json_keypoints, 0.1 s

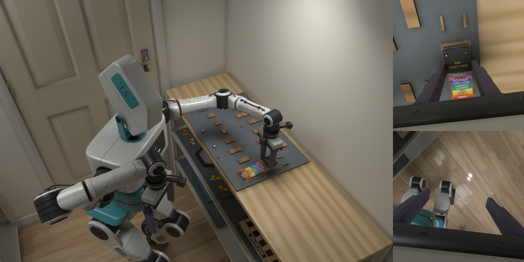R 297 -224 249, 0 0 -100, 0 -100 0, 128. L 540 321 62, 0 0 -100, 74 -67 0, 57. Base. Camera 726 -838 1308, -31 67 -68, 92 39 -3
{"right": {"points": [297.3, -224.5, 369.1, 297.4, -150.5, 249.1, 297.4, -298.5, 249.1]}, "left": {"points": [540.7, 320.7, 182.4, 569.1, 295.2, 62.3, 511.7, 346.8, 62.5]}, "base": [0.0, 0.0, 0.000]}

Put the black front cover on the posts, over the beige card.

{"left": {"points": [540.6, 320.8, 174.4, 574.6, 290.2, 54.3, 506.1, 351.9, 54.5]}}
